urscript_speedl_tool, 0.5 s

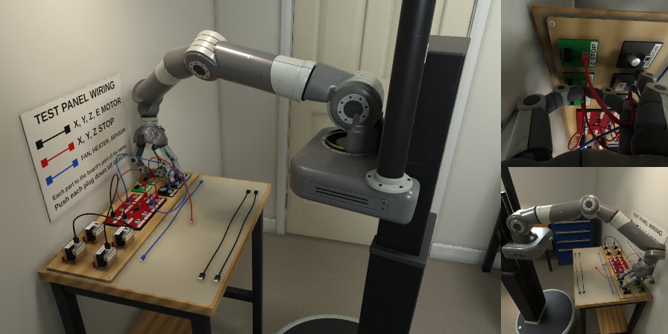R -356 654 1239, -2 98 -21, 96 -4 -28, 2, tips 0 -13 160, 30 94 177, 0 12 162, -30 95 176. Base. Camera 694, 0 45 89, 100 1 0

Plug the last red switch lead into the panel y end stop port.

speedl(in_tool([0.006, 0.001, 0.002, 0.00, 0.00, 0.00]), a=5)
rq_move(255)
set_thumb([0.000, 0.000, 0.000])
set_index([0.000, 0.000, 0.000])
set_middle([0.000, 0.000, 0.000])
set_ring([0.000, 0.000, 0.000])
set_base([0.000, 0.000, 0.000])
